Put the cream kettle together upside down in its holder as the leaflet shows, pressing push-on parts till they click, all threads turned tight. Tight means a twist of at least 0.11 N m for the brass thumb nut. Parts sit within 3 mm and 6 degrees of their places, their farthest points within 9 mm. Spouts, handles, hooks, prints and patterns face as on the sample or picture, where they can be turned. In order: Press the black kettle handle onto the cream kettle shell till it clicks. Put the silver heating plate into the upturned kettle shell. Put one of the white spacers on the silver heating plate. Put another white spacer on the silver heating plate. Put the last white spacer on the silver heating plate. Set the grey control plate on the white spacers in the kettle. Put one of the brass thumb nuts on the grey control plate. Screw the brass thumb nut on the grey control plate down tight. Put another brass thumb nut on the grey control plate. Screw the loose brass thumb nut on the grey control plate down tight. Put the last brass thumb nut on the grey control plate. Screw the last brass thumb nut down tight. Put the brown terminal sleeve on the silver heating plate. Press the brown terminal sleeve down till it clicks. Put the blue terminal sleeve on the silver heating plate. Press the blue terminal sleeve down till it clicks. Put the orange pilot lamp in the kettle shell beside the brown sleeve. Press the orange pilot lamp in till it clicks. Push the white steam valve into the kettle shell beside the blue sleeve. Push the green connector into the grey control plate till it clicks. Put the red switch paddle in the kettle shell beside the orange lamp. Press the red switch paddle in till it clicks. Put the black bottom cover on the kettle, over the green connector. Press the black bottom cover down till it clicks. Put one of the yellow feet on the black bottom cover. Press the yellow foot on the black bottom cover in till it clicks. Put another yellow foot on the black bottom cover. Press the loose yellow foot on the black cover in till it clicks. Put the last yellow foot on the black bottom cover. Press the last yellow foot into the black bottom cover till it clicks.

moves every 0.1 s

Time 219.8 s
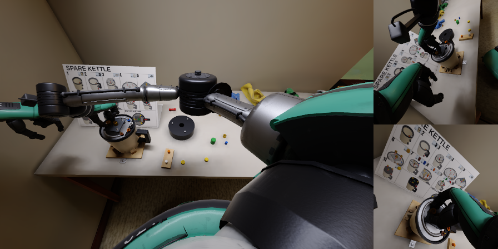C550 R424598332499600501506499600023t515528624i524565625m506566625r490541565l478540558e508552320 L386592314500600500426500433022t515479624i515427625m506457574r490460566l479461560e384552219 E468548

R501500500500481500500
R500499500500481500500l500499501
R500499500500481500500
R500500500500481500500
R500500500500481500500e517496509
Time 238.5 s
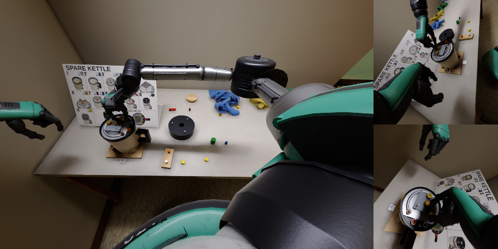C550 R435598338500600500402500521002t504534624i529556626m507545568r490542560l478541554e544547332 L386592314499600500426500433022t515479624i515427625m506457574r490460566l479461560e384552219 E468548

Rt508511499i493488497r500500501
Rt509507499i494491497l501500501
Ri495492497r500500501
Rt510507498
Ri496492496m500500501
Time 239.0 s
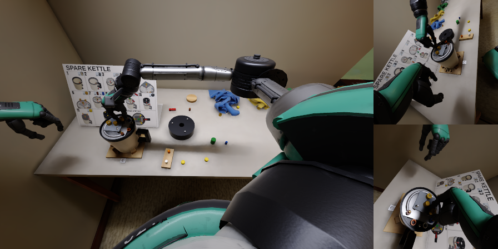C550 R435598338500600500402500521000t507534625i525555626m507545569r490542561l479541556e544547332 L386592314499600500426500433022t515479624i515427625m506457574r490460566l479461560e384552219 E468548

Rt510508497i495492496
Rt511509497i495491496
Ri496490496
Rt510511496i497489496
hold
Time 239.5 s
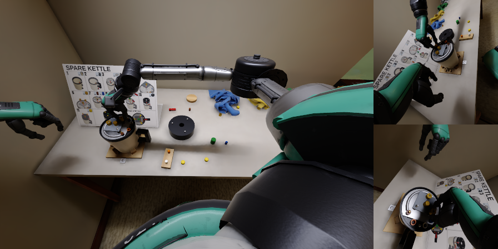C550 R435598338500600500402500521006t513531625i518557626m506545569r490542561l479541556e544547332 L386592314499600500426500433022t515479624i515427625m506457574r490460566l479461560e384552219 E468548

Rt504500500i497501500
Rt503497500i499504500
Rt501496500i499505500
Rt498498500i503503500
Rt491500500i508501500
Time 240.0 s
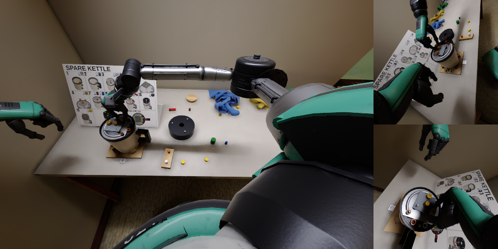C550 R435598338500600500402500521012t517527625i516562626m507545570r490542561l479541556e544547332 L386592314499600500426500433022t515479624i515427625m506457574r490460566l479461560e384552219 E468548

Rt487504500i512497500
Rt488506500i511495500
Rt495507499i505493499
Rt503509499i498491498
Rt508511499i494488497
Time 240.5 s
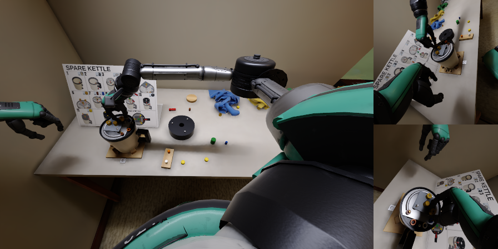C550 R435598338500600500402500521000t504535624i528555625m507545570r490542561l479541556e544547332 L386592314499600500426500433022t515479624i515427625m506457574r490460566l479461560e384552219 E468548

Rt510508500
Ri495492497
Rt510507499
Rt510507497i495492496
Rt510508497i495491496
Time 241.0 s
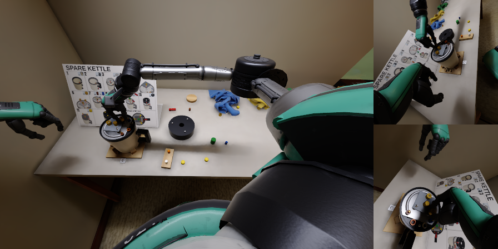C550 R435598338500600500402500521002t508534625i525556626m507545570r490542561l479541556e544547332 L386592314499600500426500433022t515479624i515427625m506457574r490460566l479461560e384552219 E468548

Rt510509497i495491496
Rt509510497i495490496
Rt509511496
hold
Rt503500499i498501500
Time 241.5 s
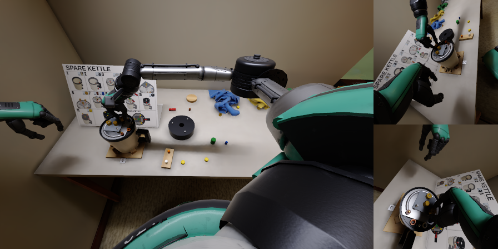C550 R435598338500600500402500521005t516531625i517557626m507545570r490542561l479541556e544547332 L386592314499600500426500433022t515479624i515427625m506457574r490460566l479461560e384552219 E468548

Rt502498500i499503500
Rt502496500i499505500
Rt500497500i501504500
Rt494499500i506502500
Rt488503500i510498500
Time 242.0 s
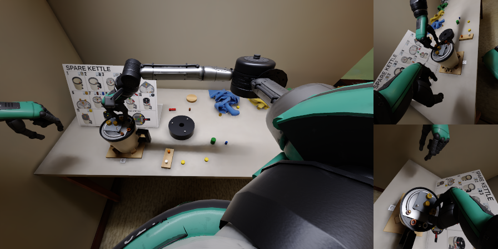C550 R435598338500600500402500521012t516527625i518562626m507545570r490542561l479541556e544547332 L386592314499600500426500433022t515479624i515427625m506457574r490460566l479461560e384552219 E468548

Rt487506500i512495500
Rt492507500i508494500
Rt500508499i501492499
Rt506510499i495489498
Rt509511498i493488496
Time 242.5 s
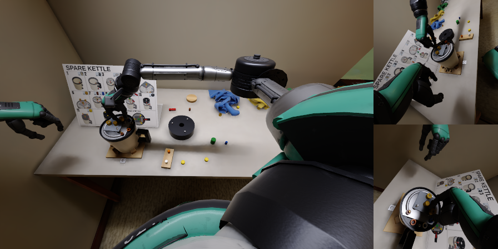C550 R435598338500600500402500521000t505536624i528554626m507545570r490542561l479541556e544547332 L386592314499600500426500433022t515479624i515427625m506457574r490460566l479461560e384552219 E468548

Rt509507499i495492497
Rt509506499
Rt510506499i496492497
Rt510507498i495492497
Rt510508497i494492496
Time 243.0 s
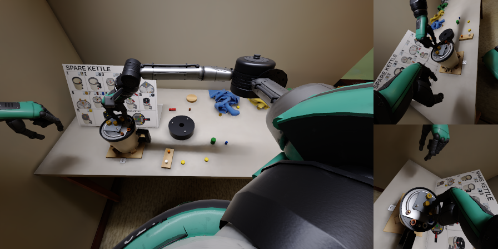C550 R435598338500600500402500521001t508534625i524555626m507545570r490542561l479541556e544547332 L386592314499600500426500433022t515479624i515427625m506457574r490460566l479461560e384552219 E468548

Rt511509497
Ri496490496
Rt509512496
hold
Rt503500500i498502500
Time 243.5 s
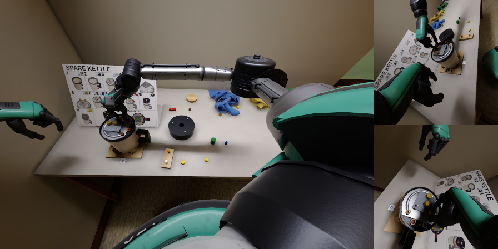C550 R435598338500600500402500521006t515531625i517558626m507545570r490542561l479541556e544547332 L386592314499600500426500433022t515479624i515427625m506457574r490460566l479461560e384552219 E468548

Rt503496500i499504500
Rt501496500i499505500
R500500499t497498500i504503500
Rt491501500i509500500
Rt487505500i512496500
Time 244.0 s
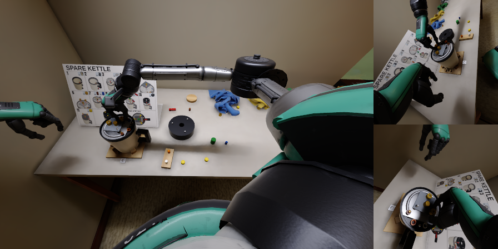C550 R435598338500600500402500521012t513527625i520562626m507545570r490542561l479541556e544547332 L386592314499600500426500433022t515479624i515427625m506457574r490460566l479461560e384552219 E468548

Rt489506500i510494500
Rt496508499i503493499
Rt504510499i497490498
Rt509511498i494488496
Rt510507499i495491497
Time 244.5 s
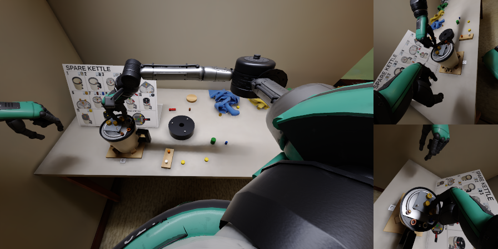C550 R435598338500600500402500521000t505536625i527554626m507545570r490542561l479541556e544547332 L386592314499600500426500433022t515479624i515427625m506457574r490460566l479461560e384552219 E468548

Ri495492497
Rt510507499i495492497
Rt510507498i495492496
Rt510508497i495491496
Rt511509497i495491496
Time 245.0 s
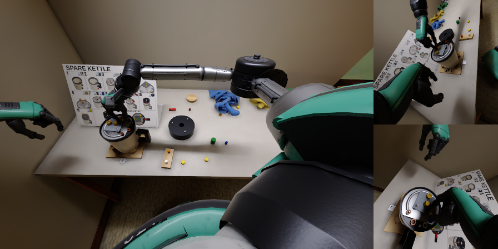C550 R435598338500600500402500521003t508533625i523557626m507545570r490542561l479541556e544547332 L386592314499600500426500433022t515479624i515427625m506457574r490460566l479461560e384552219 E468548

Ri496490496
Rt510511497i497489496
Ri498489496
Rt505499500i497501500
Rt503496500i498503500
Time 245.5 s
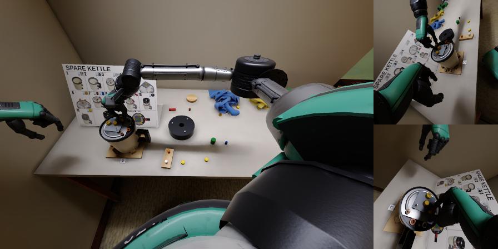C550 R435598338500600500402500521005t515531625i516558626m507545570r490542561l479541556e544547332 L386592314499600500426500433022t515479624i515427625m506457574r490460566l479461560e384552219 E468548

Rt503495500i499505500
Rt500497500i502503500
Rt493499500i507501500
Rt488503500i512497500
Rt487506500i511495500
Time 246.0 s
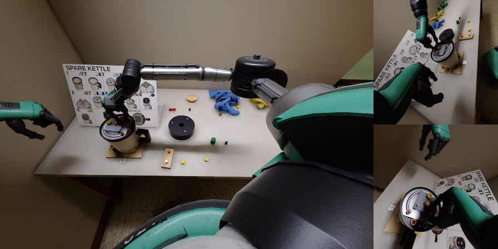C550 R435598338500600500402500521011t510527625i523561626m507545570r490542561l479541556e544547332 L386592314499600500426500433022t515479624i515427625m506457574r490460566l479461560e384552219 E468548

Rt493507499i506494499
Rt501509499i499492498
Rt508511498i495489497
Rt509511498i494489497
Rt509507499i495491498
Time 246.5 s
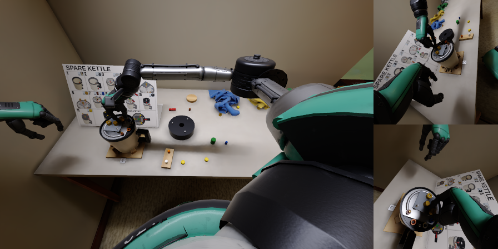C550 R435598338500600500402500521000t505536624i527554626m507545570r490542561l479541556e544547332 L386592314499600500426500433022t515479624i515427625m506457574r490460566l479461560e384552219 E468548

Rt509506499i495492497
Rt510506498
Rt510508498i495491496
Rt510509497i495491496
Rt509510497i495490496
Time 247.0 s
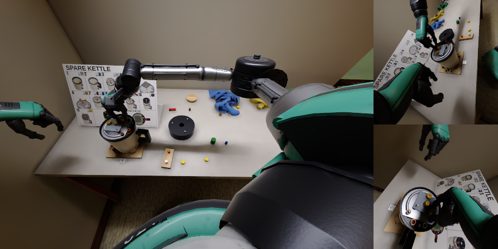C550 R435598338500600500402499521004t511532625i522557626m507545570r490542561l479541556e544547332 L386592314499600500426500433022t515479624i515427625m506457574r490460566l479461560e384552219 E468548

Rt509511497
Rt508512496i498489496
hold
Rt502498500i498502500
Rt501496500i499505500
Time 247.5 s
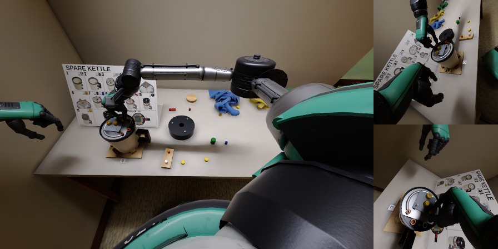C550 R435598338500600500402500521006t517531625i516558626m507545570r490542561l479541556e544547332 L386592314499600500426500433022t515479624i515427625m506457574r490460566l479461560e384552219 E468548

Rt500496500i500505500
Rt495498500i505503500
Rt490501500i510499500
Rt487505500i512495500
Rt491507499i509493499
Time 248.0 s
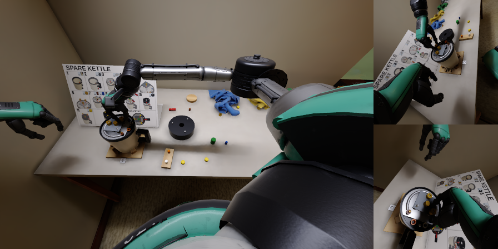C550 R435598338500600500402500521009t508529625i525561626m507545570r490542561l479541556e544547332 L386592314499600500426500433022t515479624i515427625m506457574r490460566l479461560e384552219 E468548

Rt498508499i502492499
Rt505510499i496490498
Rt509511499i494489497
Rt509507499i495492497
Rt509506499
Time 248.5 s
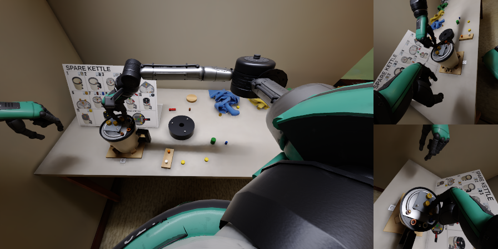C550 R435598338500600500402500521000t506536625i526554626m507545570r490542561l479541556e544547332 L386592314499600500426500433022t515479624i515427625m506457574r490460566l479461560e384552219 E468548

Ri495492497
Rt510507498
Ri495492496
Rt511509497i495491496
Ri495490496
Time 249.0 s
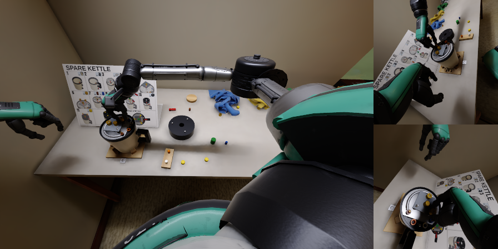C550 R435598338500600500402500521003t510533625i521557626m507545570r490542561l479541556e544547332 L386592314499600500426500433022t515479624i515427625m506457574r490460566l479461560e384552219 E468548

Rt510511496
Ri498489496
Rt504500500i498501500
Rt503497500i499504500
Rt502496500i500505500
